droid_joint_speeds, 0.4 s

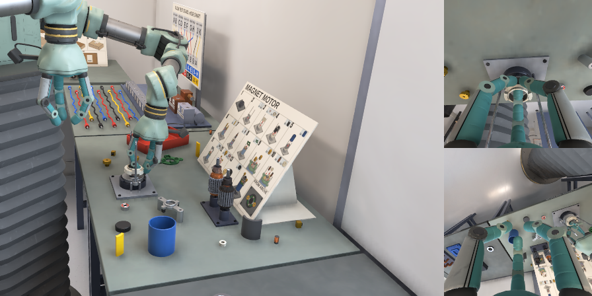R joints 96 29 -83 111 -123 121 132, 441 -97 1082, 0 0 -100, 0 100 0, 24, tips 0 -20 147, 17 10 147, -17 10 147. L joints 70 48 -90 112 -127 93 23, 408 204 860, -11 -12 -99, 97 -23 -8, 7, tips 0 11 146, 9 -5 146, -12 -7 146. Torso joints 417. Base. Camera 1136 -722 1378, -44 83 -36, 87 49 8

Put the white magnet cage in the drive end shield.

[0.00, 0.00, 0.00, 0.00, 0.00, 0.00, 0.00, 0.83, 0.000, 0.000, 0.000, 0.000, 0.000, 0.000, 0.000, 0.000, 0.000, -0.04, -0.01, 0.01, -0.05, 0.05, -0.04, -0.05, 1.00, 0.000, 0.000, 0.000, 0.000, 0.000, 0.000, 0.000, 0.000, 0.000, 0.000, 0.000, 0.000, 0.000]
